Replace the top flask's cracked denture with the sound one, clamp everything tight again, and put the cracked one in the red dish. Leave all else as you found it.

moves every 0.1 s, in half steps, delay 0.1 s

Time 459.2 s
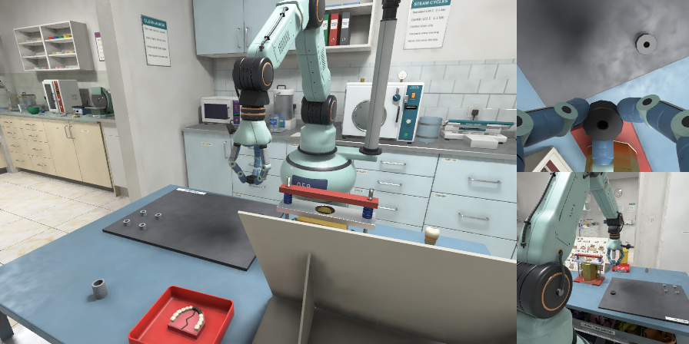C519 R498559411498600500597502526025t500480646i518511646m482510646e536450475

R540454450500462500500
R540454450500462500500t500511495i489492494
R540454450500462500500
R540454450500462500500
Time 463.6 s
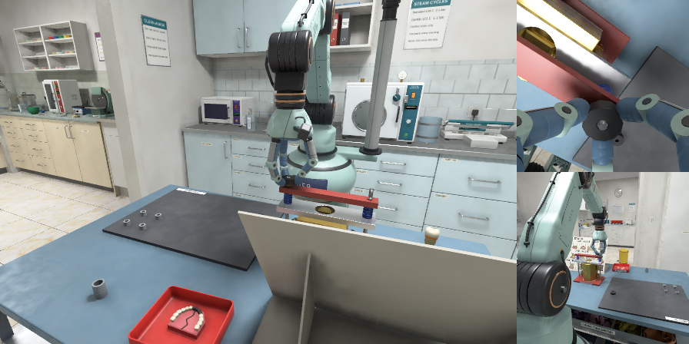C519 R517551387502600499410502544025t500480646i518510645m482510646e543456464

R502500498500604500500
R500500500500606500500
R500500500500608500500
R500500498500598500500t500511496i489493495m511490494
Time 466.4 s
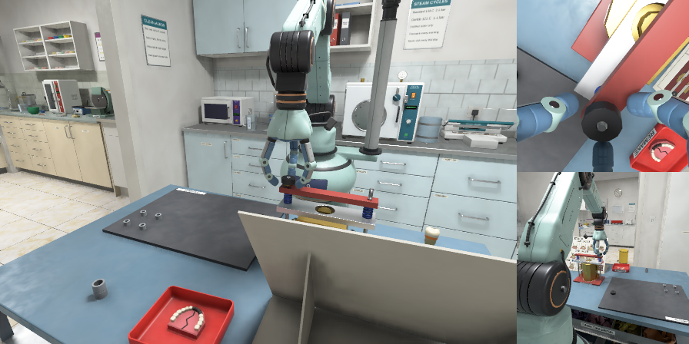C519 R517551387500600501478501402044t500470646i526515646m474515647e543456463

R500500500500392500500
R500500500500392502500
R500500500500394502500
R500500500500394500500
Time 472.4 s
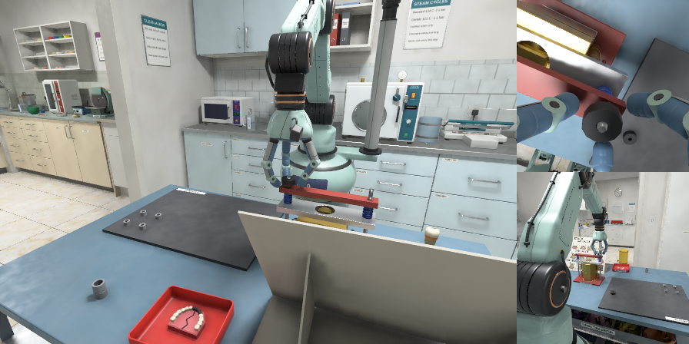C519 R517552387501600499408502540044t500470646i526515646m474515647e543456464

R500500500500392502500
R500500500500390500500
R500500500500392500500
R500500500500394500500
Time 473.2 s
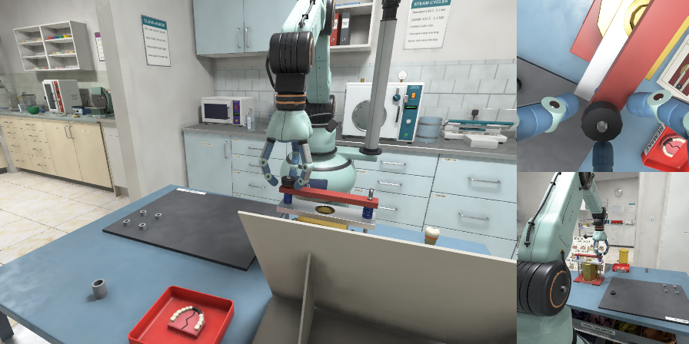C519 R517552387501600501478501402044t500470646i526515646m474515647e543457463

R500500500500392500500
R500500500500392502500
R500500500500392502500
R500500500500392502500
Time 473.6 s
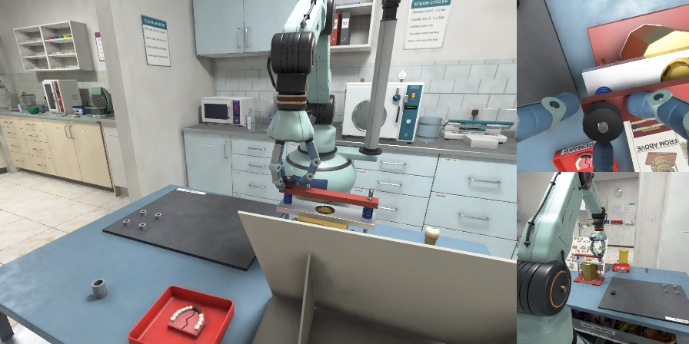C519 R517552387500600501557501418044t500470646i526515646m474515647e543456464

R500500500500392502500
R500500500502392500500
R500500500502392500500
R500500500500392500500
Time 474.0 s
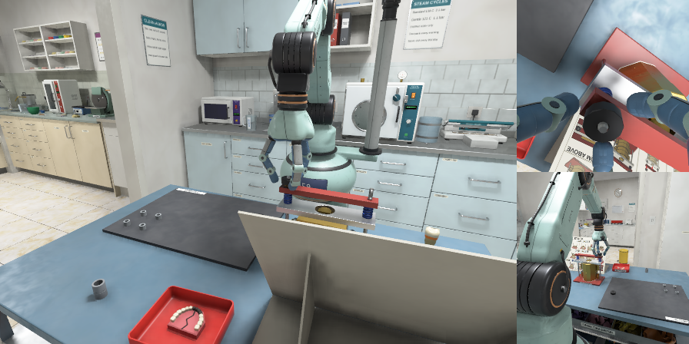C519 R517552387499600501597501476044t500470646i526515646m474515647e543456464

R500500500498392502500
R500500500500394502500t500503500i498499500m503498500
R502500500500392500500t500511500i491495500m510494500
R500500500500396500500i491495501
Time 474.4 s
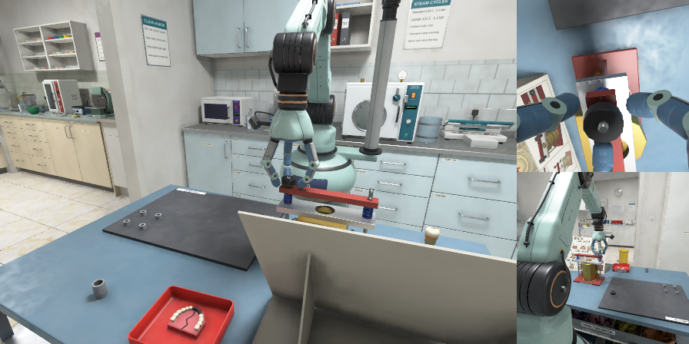C519 R517552387499600500583501555041t500472646i525514646m475514647e544456464

R498500502500428500500t500503499i496498499m505497498
R500500500500470500500t500506497i491495496m509495495
Rt500512494i486491492m516492491
R500500500500504500500t500513494i486491492m517492491
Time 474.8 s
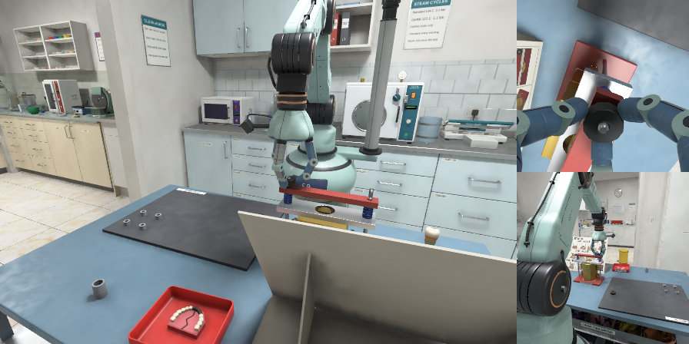C519 R517552387499600499553501585026t500479646i518511646m481510646e543456464

R500498500500540500500t500508497i490494495m512495495
R500498500500582500500t500507497i492495496m510495495
R500498502500602500500i490495495m510494495
R500498502500606500500t500509496i487494494m512492494
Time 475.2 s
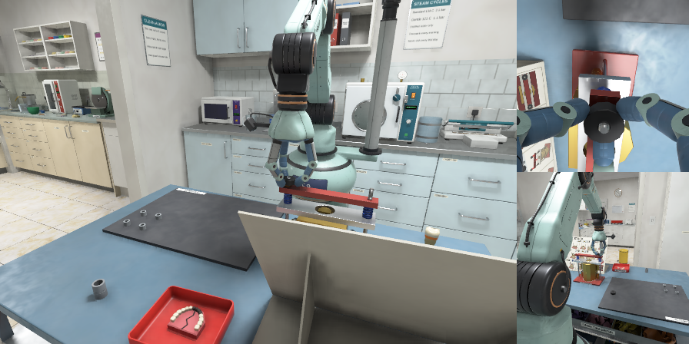C519 R517552387499600499582501557026t500479645i519510645m483511645e543456464

R500498500500608500500t500511495i486494493m514491493
R500498500500610498500i485493493m514490492
R500498500500608498500
R500498500500610500500
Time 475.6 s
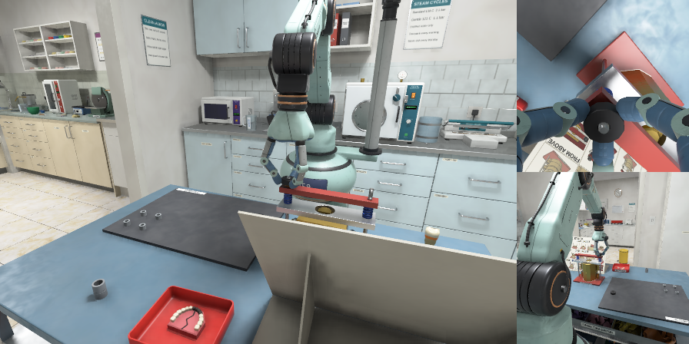C519 R517552387499600501597501478025t500479645i519510645m483510645e543456464

R500498500500608500500
R500498500500610500500
R500498500500610500500
R500498500498606498500
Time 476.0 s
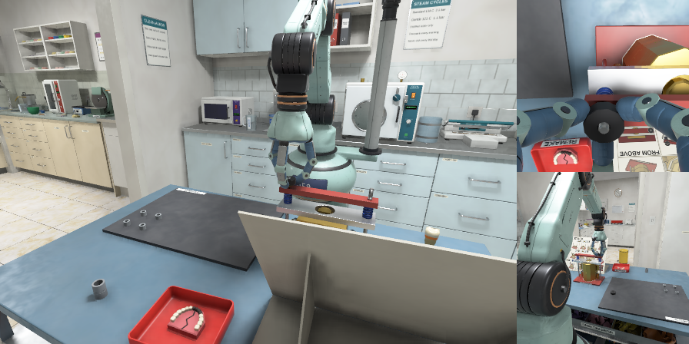C519 R517552387499600502549502413025t500479645i519510645m483510645e543457463

R500498500498608498500
R500498498500608500500
R500498498500608500500i485494492
R500498500500610500500
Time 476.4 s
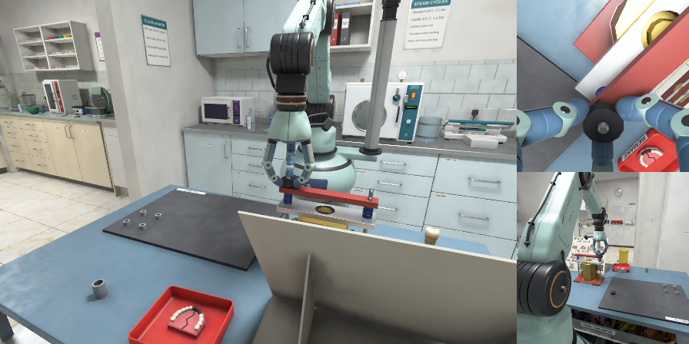C519 R517552387500600501470501405025t500479645i518509645m482510645e543457463

R500498500500610498500
R498498500500610498500
R498498500500606500500
R500498500500606500500
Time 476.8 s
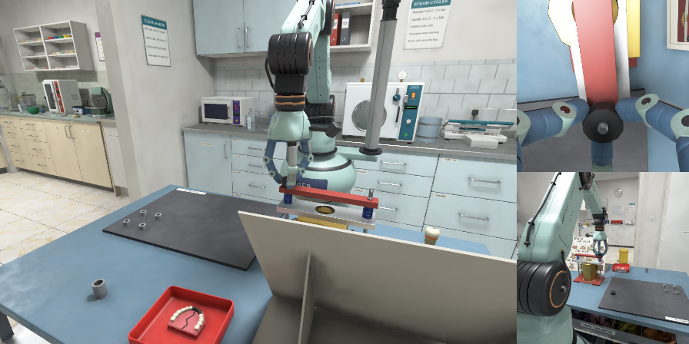C519 R517552387502600501409502458025t500479645i518509645m482509645e543457463

R500498500498608500500t500512495i485495493m514491493
R498498500498610500500
R500498500500608500500
R500500500500608500500
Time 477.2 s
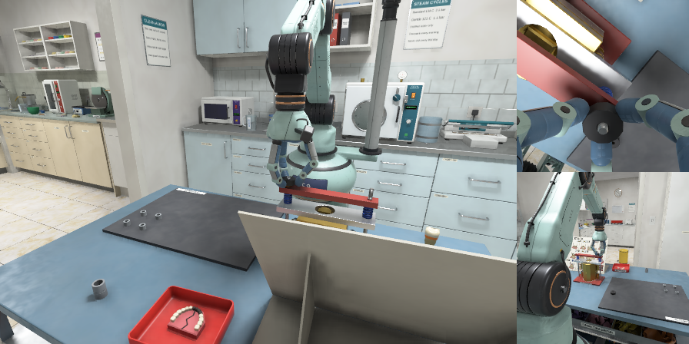C519 R517552387501600499408502539025t500479645i518510645m482509646e543456464

R500500500500608500500
R500498502500608500500
R500498500500608500500
R500500500500604498500t500510496i488494495m513492494
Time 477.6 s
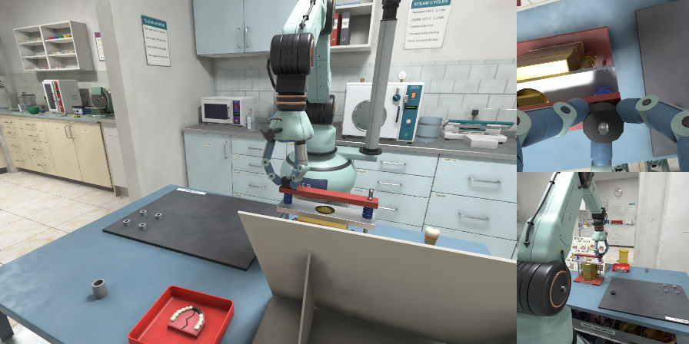C519 R517552387500600499465501594025t500479645i518510645m482509646e543456464

R500500502500572500500t500504499i495497498m506497498
Rt500499500i501500500m499500500
R500500500500504500500t500497500i502502500m498501500
Rt500496500i503503500m496502500
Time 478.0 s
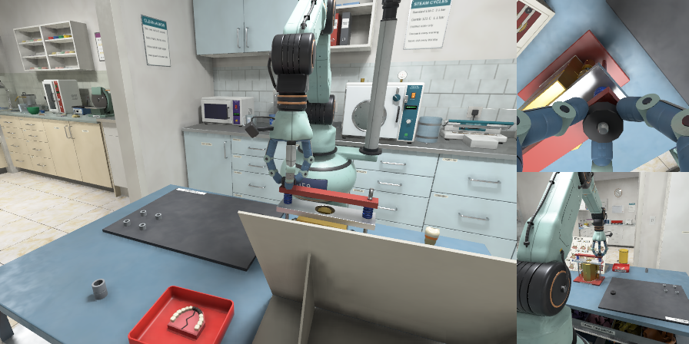C519 R517552387500600499507501600029t500477646i520511646m480510646e543456464

Rt500493500i505504500m493504500
hold
Ri504502501
R500500500500486500500t500499501m499502501
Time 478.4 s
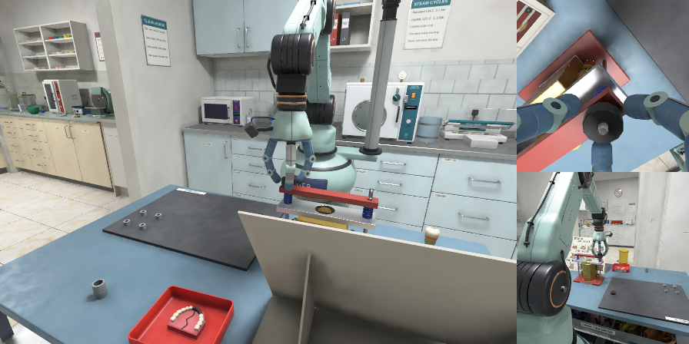C519 R517552387500600499507501600041t500471646i524514646m475514646e543456464

R500500500500444500500
R500500500500408500500
R500500500500396500500
R500500500500392502500
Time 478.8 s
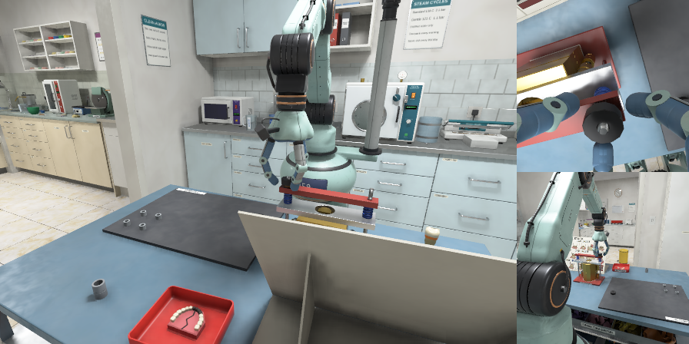C519 R517552387501600499450501586043t500471647i525515646m474515647e543456464

R500500500500394502500
R500498500500390500500
R500500500500390500500t500499500
R498500500500394500500
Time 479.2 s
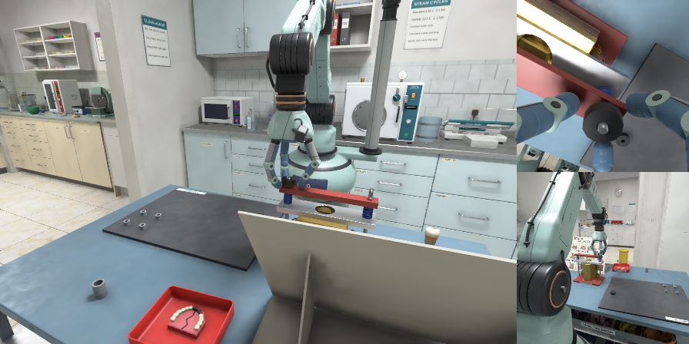C519 R517552387501600499402501521043t500470647i525515646m474515647e543456464

R500500500500394500500
R500500500500392500500
R500500500500392502500
R500500500500392502500
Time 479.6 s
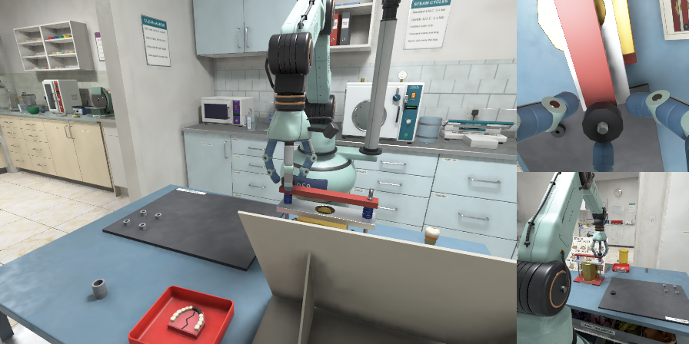C519 R517552387501600500412501452044t500470647i525515646m474515647e543456464

R500500500500390500500
R500500500500392500500
R500500500500392500500
R500498500500392502500
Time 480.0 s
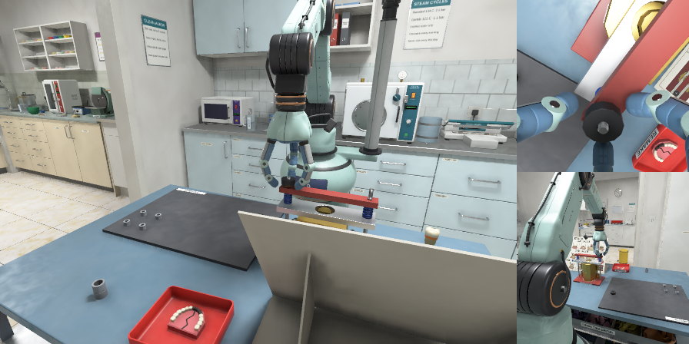C519 R517552387501600501476501403044t500470647i525515646m474515647e543457463

R500500500500392502500
R500500500502392502500
R500500500502390500500
R500500498500390500500
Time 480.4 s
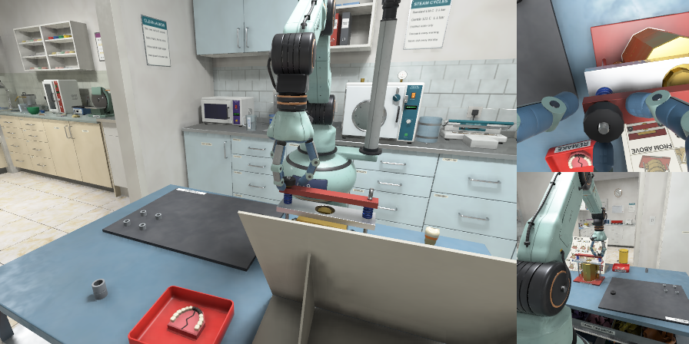C519 R517552387499600501556502417044t500470647i525515646m474515647e543457463

R500500500500394500500
R500500500500392502500
R500500500500392502500
R502500500500394500500
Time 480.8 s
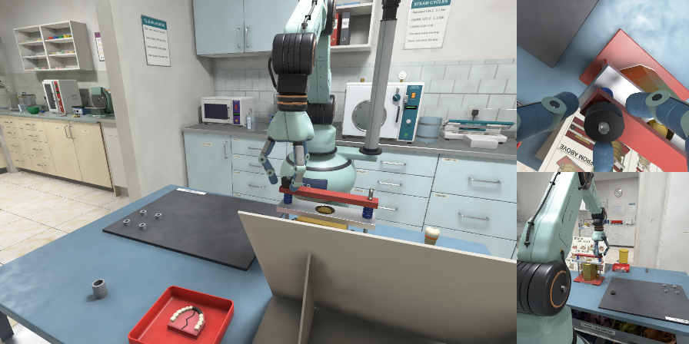C519 R517552387499600501599502484044t500470647i525515646m474515647e543456464

R502500500500392500500
R500500500500392500500t500509500i493496500m505497500
R500500500500390500500t500511500i491495500
R500500502500406502500t500506500i496497500m505497500
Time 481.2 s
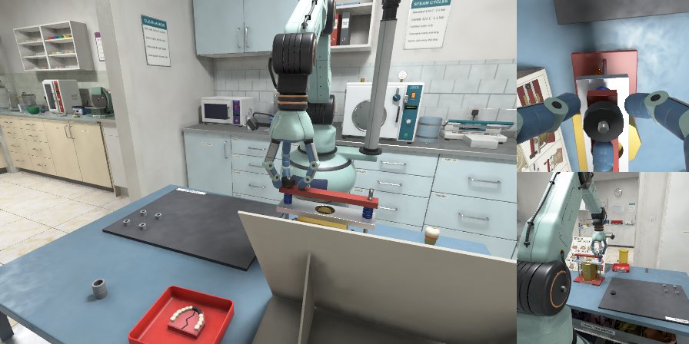C519 R517552387499600500578501562037t500474647i523513647m476514647e543456464

R500500502500446502500t500505500i496497500m505497500
R500500500t500502499i498499499m502499499
Rt500508497i492495496m508495496
R500500500500516498500t500513494i486492492m514492492
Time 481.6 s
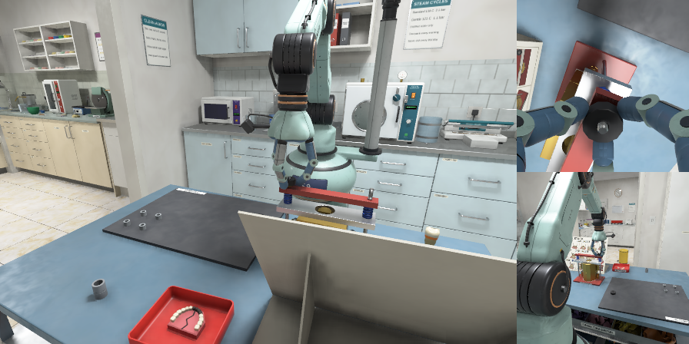C519 R517552387499600499552501585028t500479647i519511647m480512647e544456464

R500500500500556498500t500515493i483489491m517490491
R500498500500592500500i483490491
R500498500500606500500
R500498500500610500500
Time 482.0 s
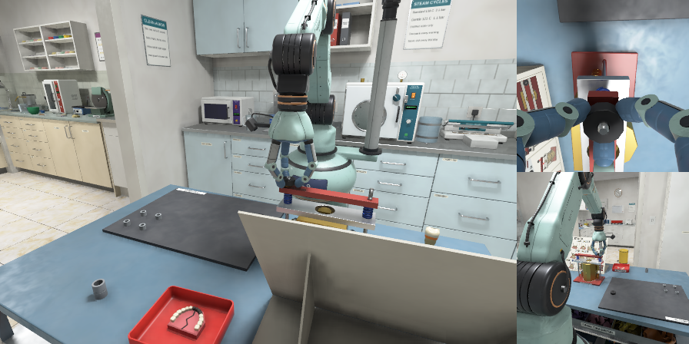C519 R517552387499600500586501551025t500480646i518510646m482512646e543456464

R500498500500610500500i482491491
R500498500500606500500
R500498500500610500500
R500498500498608498500
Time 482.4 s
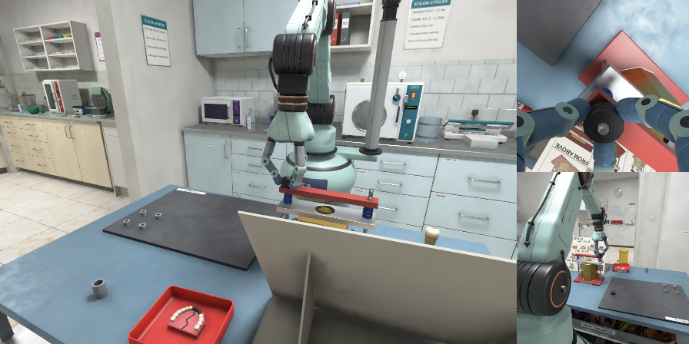C519 R517552387498600501595502470025t500480646i518510646m482512646e543456463

R500498500498606498500
R500498500500606500500
R500498498500608500500
R500498498500608500500
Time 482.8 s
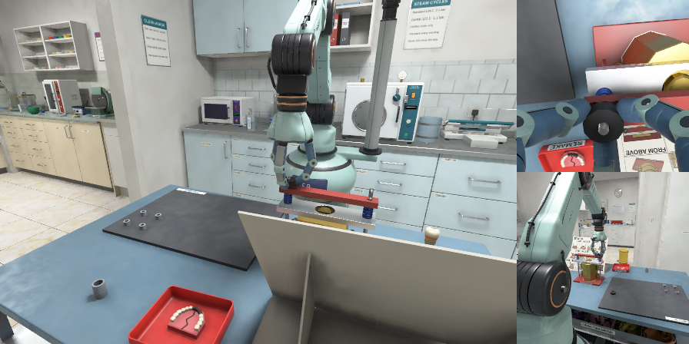C519 R517552387499600501543502410025t500480646i518510646m482511646e543457463

R500498500500610498500
R500498500500608498500
R500498500500608500500
R500496500500610500500
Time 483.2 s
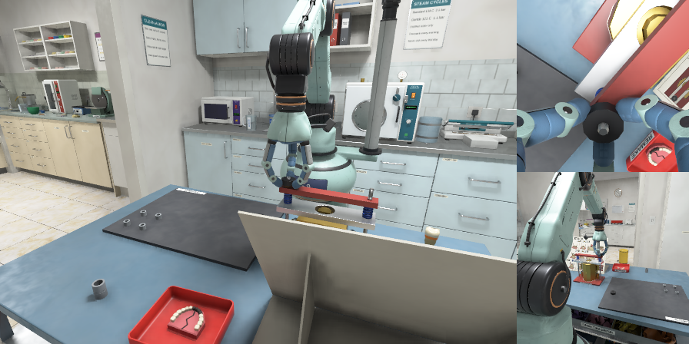C519 R517552387501600502462502407025t500480646i518510646m482511646e543457463

R500496500498608500500
R498498500498608500500
R498498500500610500500
R500496500500608500500
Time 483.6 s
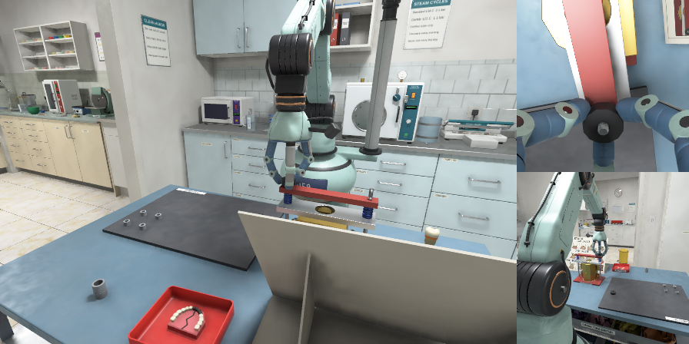C519 R517552387501600500406501465025t500480646i518510646m482511646e543456464

R500496500500608500500
R500498500500608498500
R500498500500610498500
R498496500500608500500
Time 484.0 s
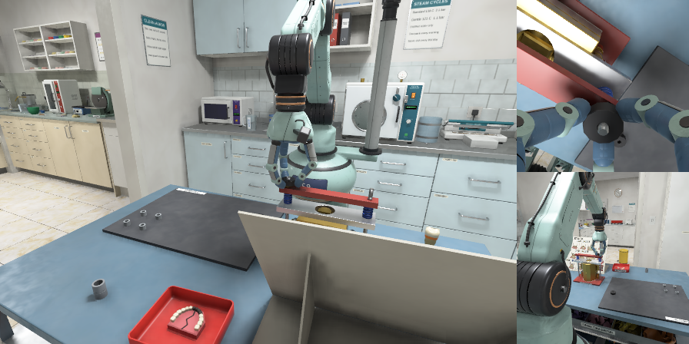C519 R518552387502600499411502546025t500480646i517510646m482511646e543456464

R500496500500608500500
R500496500500610500500
R500496500500608500500
R500496500500594500500t500509496i488493494m510493495
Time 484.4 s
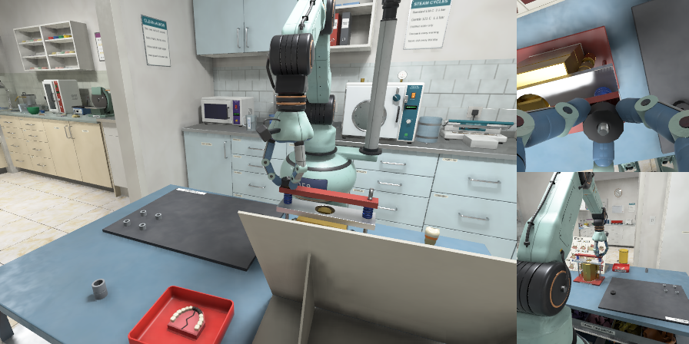C519 R517552387500600499473501596025t500480646i517510646m481511646e543456464

R500496500500554500500t500502499i497498499m502498499
Rt500498500i501501500m499501500
Rt500496500i503502500m497502500
Rt500493500i506503500m495503500
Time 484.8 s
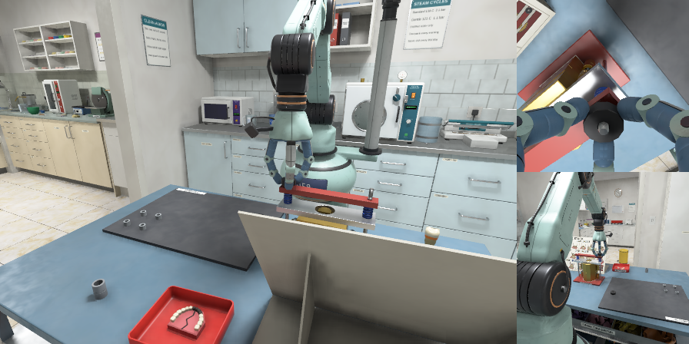C519 R517552387500600499507501600029t500478647i519511647m480513647e543456464

Rt500492500i507504500m493504500
R500502502m496502500
Ri503501500
R500500500500476500500i501500500
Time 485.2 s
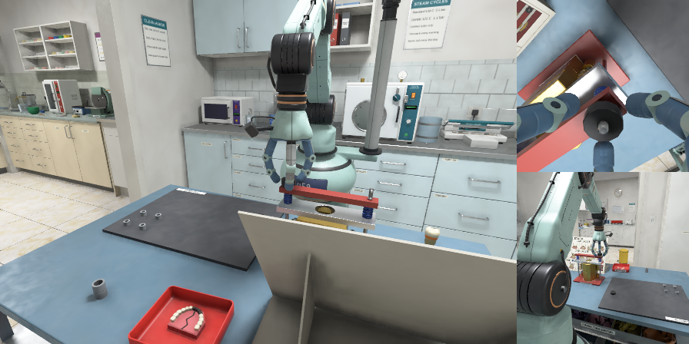C519 R517552387500600499506501600043t500470647i526515647m474516646e543456464

R500500500500434500500
R500500500500404500500
R500500500500396500500
R500500500500396502500
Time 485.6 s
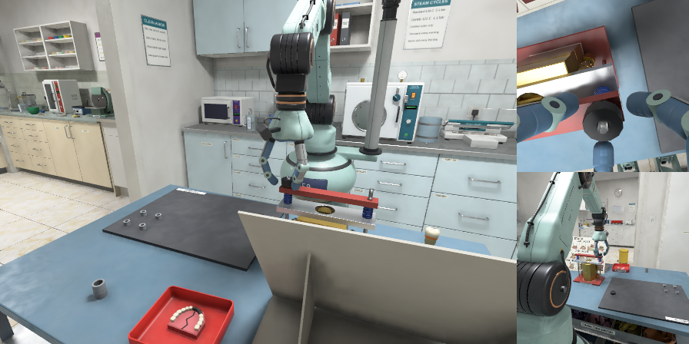C519 R517552387501600499446501584044t500470646i526515647m474516646e543456464

R500500500500394502500
R500500500500396500500
R500500500500396500500
R500500500500396500500
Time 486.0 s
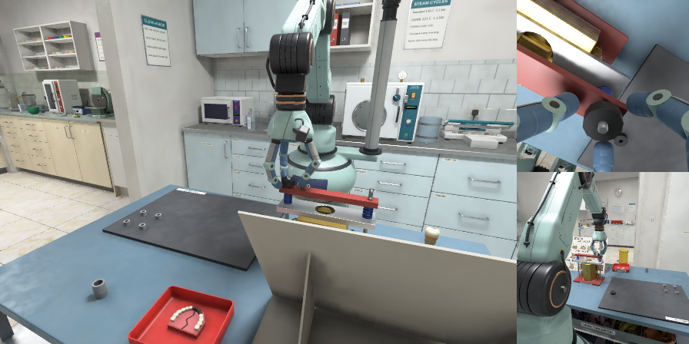C519 R517552387501600499404501530044t500470646i526515647m474516646e543456464

R500500500500394500500
R500500500500394500500
R500500500500396500500
R500500500500398500500
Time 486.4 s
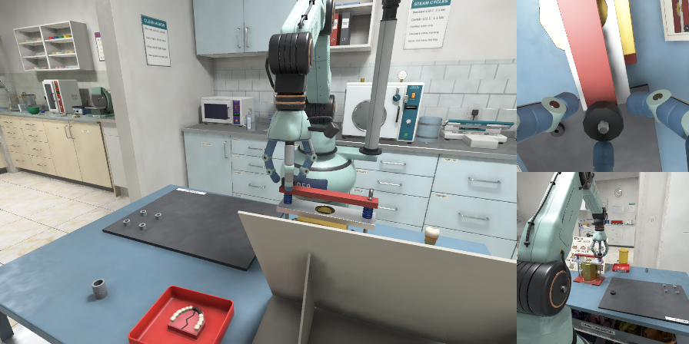C519 R518552387502600500413501451044t500470646i526515647m474516646e543456464

R500500498500396502500
R500500498500396502500t500511500i490495500m509494500
R500500500500394500500t500503499i495497499m504497499
R500500502500420500500t500503500i497498500m503498500
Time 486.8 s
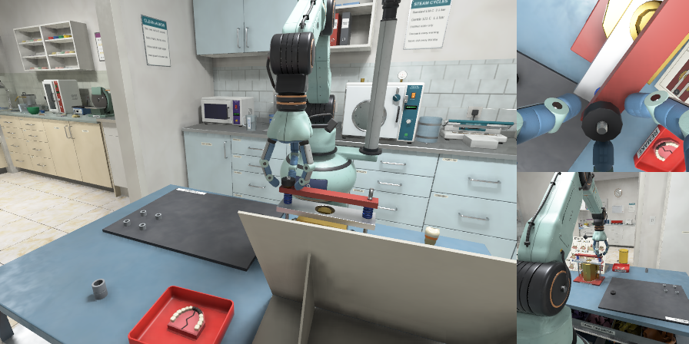C519 R518552387501600501474501403035t500475647i522513647m478513647e543457463

R500500502500462500500t500505500i496497500m504498500
R500500500t500504500i496498500m503498500
Rt500505500i496498500m504498500
R500500500500526500500t500503499i495497498m505497498
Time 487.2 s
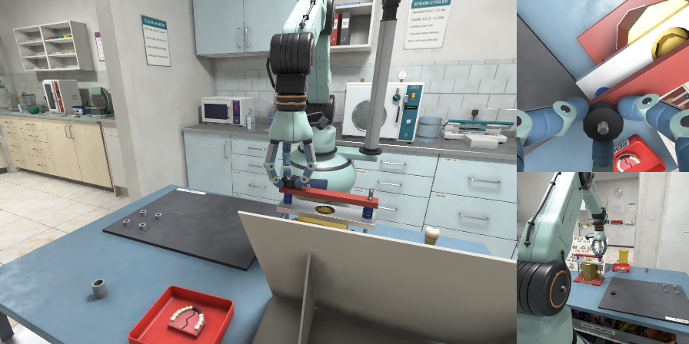C519 R517552387501600501501501400028t500478647i519511647m480511647e543457463

R500500500500568500500t500508496i488494494m511493494
R500500500500596500500t500513493i482491489m517489490
R500500500500604500500i482491490
R500498500500606498500m516490492
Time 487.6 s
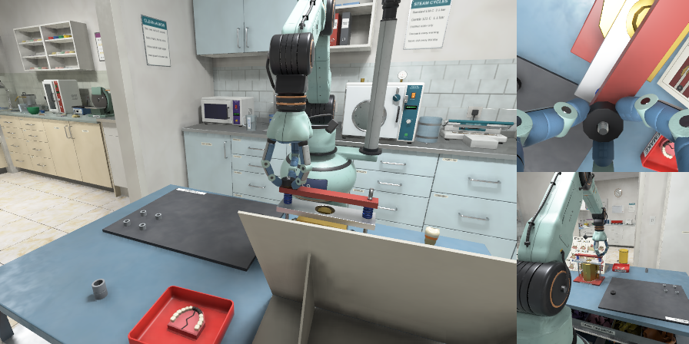C519 R517552387501600501450501413025t500480646i518510646m482511646e543457463

R500498500500606498500t500512495
R500498500500606500500
R500498500500606500500
R500498500500604500500
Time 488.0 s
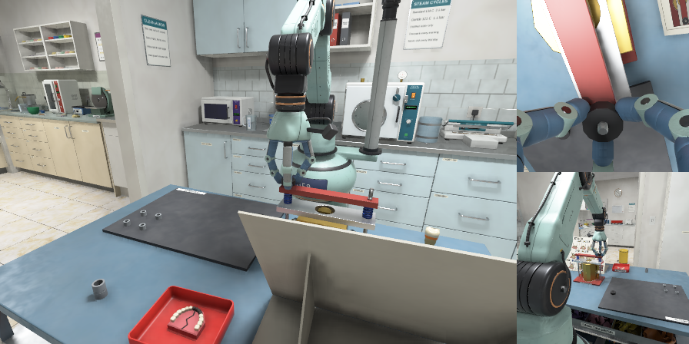C519 R517552387501600500403501476025t500480646i518509646m482511646e543456464

R500498500500606500500
R500498500498606500500
R500498500498604500500
R500498500500604498500
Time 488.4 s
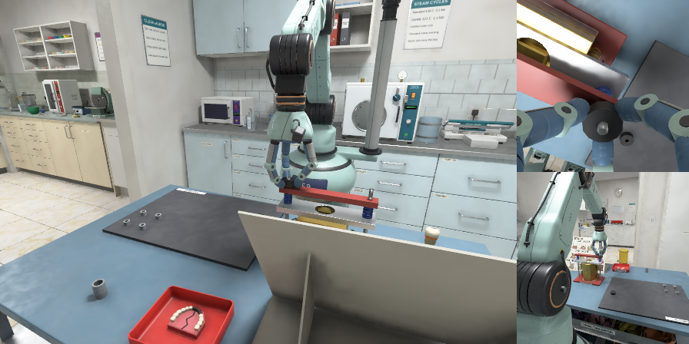C519 R517552387501600499416501554025t500480646i518509646m482511646e543456464

R500498500500604498500
R500498500500604500500
R500498500500606500500
R500498500500580500500
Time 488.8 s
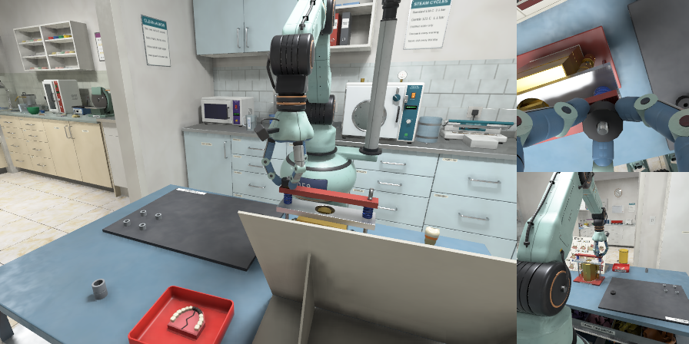C519 R517552387500600499480501598025t500480646i518509646m482511646e543456464

R500498500500540500500
Rt500506497i491496496m508495496
Rt500499500i499500500m500499500
R500498500500498500500t500498500i502501500m498501500
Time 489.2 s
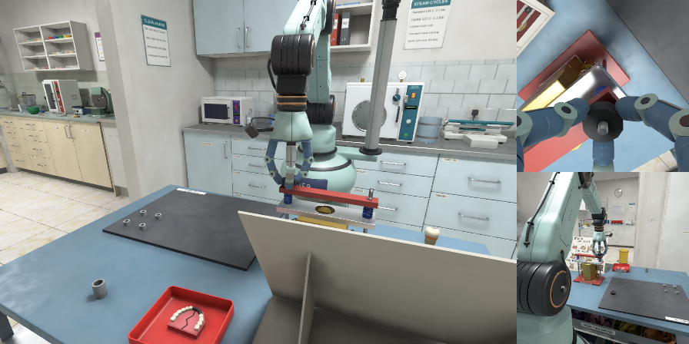C519 R518552387500600499507501600026t500479646i519509646m482511646e543456464

Rt500496500i503502500m496502500
Rt500493500i506504500m494503500
Rt500493500i506504500m494503500
hold
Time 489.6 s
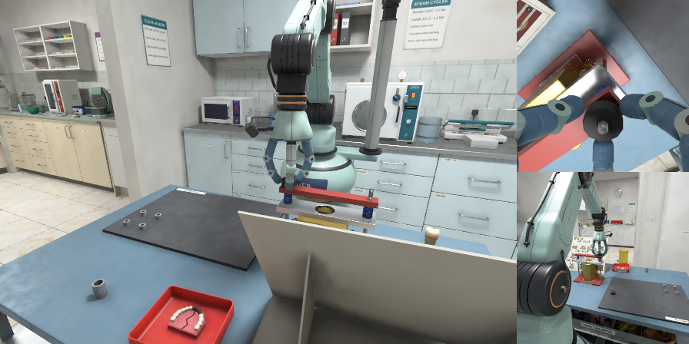C519 R517552387500600499506501600037t500473646i523512646m477514646e543456464

R500498502i502502500m498501500
R500478502500498500500
R498458504500496500500t500499500i499501500
R493456518500486500500t500503500i495498499m504498499
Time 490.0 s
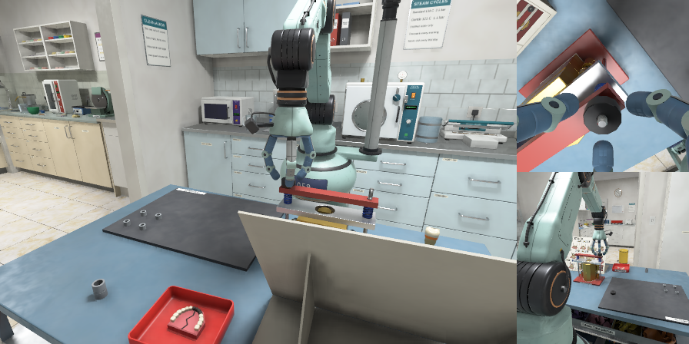C519 R517549387500600499505501600044t500470646i526514646m474515646e543455465

R489468536500472500500t500501500i499500500m500500501
R484484549500464500500t500503500i496498499m504498499
R482498555502464500500t500499501i502501501m499501501
R480508557502462500500
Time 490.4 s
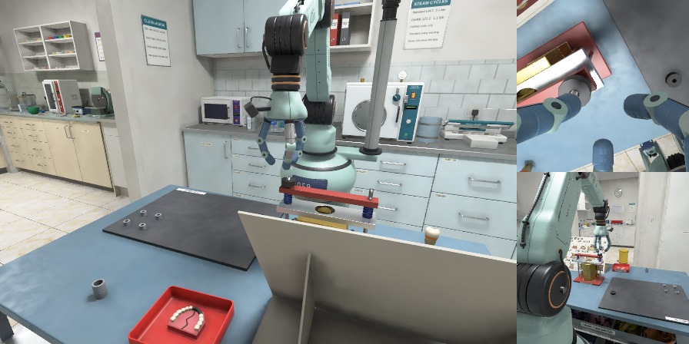C519 R514543396500600498484502599039t500472646i523513646m476514646e544450472

R480514555502462502500
R482520553502464502500t500499500
R482528551500464500500m499500500
R482532549500464500500
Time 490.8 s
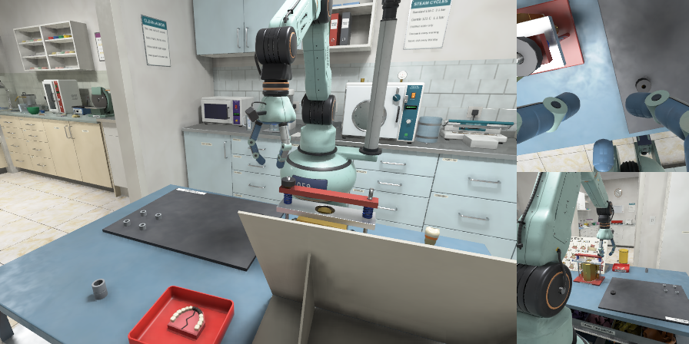C519 R510548409500600499454501589042t500470647i525515647m475515647e543445480

R484536547502462500500
R484540543502462502500
R484544541500462502500
R486546537500462500500
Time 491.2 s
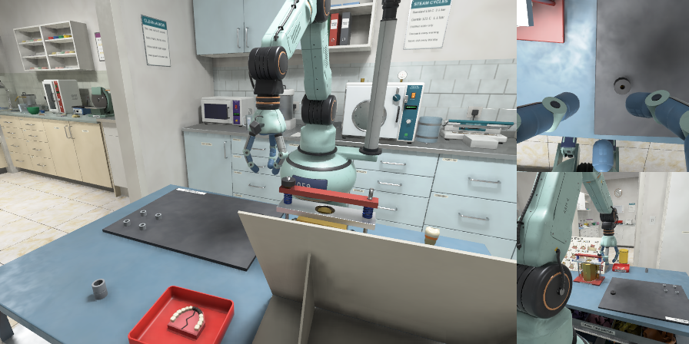C519 R506555418500600499433500574043t500470647i525515647m474515647e542445482

R489548534500462500500
R489552530500464502500
R491554528502464502500
R493554524502464500500
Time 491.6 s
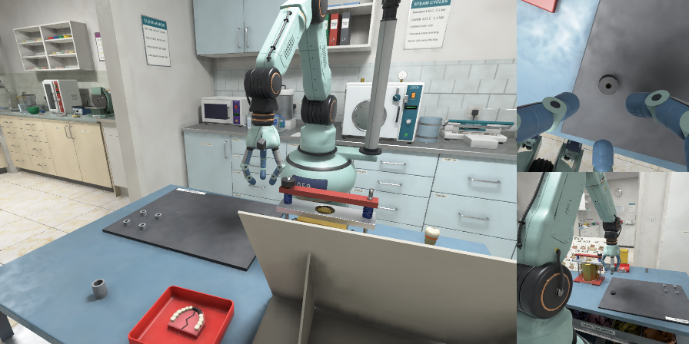C519 R504566425500600499414500552043t500470647i525515647m474515647e540446482

R493556520500464500500
R493560516500462502500
R496560512500462502500
R498558508500464500500
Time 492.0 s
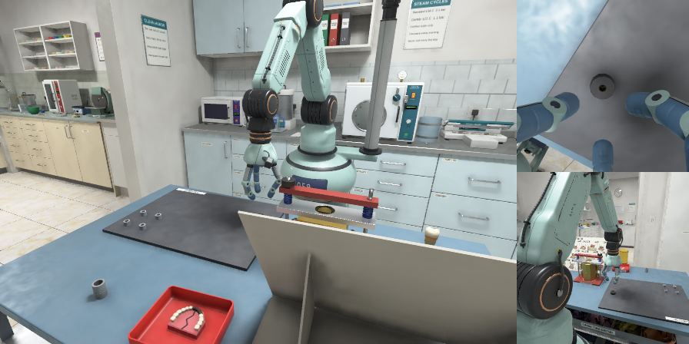C519 R502581429500600500402500522043t500470647i525515647m474515647e534451476

R498554504500468500500
R500536502500480500500
hold
hold
